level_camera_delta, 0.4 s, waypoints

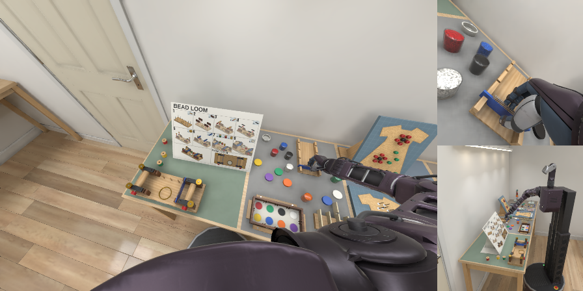R 464 665 331, 0 100 0, 25 0 97, 15, tips 12 25 105, 20 53 106, 5 53 106, -8 34 56, -18 32 50. Base. Head -8 55. Camera 699, 0 82 57, 100 0 0

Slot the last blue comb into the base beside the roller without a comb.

R500500500500500500485t500509500i500490500m500489500l500500500 B500500500 E499500
